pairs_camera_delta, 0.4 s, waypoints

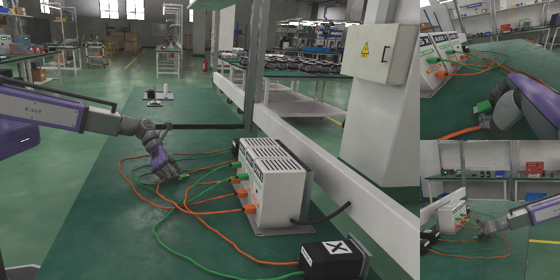R -108 129 1108, 68 71 19, -6 32 -95, 17, tips 15 20 122, 15 68 123, 7 36 87, -9 32 81, -18 32 70. Base. Camera 499, 4 -95 -32

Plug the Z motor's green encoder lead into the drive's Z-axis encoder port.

position x=-3 y=+2 z=-1 rotation rx=-0.2 ry=+4.0 rz=+1.4 grip=-2 thumb thumb_x=-2 thumb_y=+4 thumb_z=+0 index index_x=+0 index_y=+1 index_z=+0 middle middle_x=+0 middle_y=-1 middle_z=+0 ring ring_x=+1 ring_y=+0 ring_z=-1 little little_x=+0 little_y=+0 little_z=+0 | base forward=+0 left=+0 turn_left=+0.0
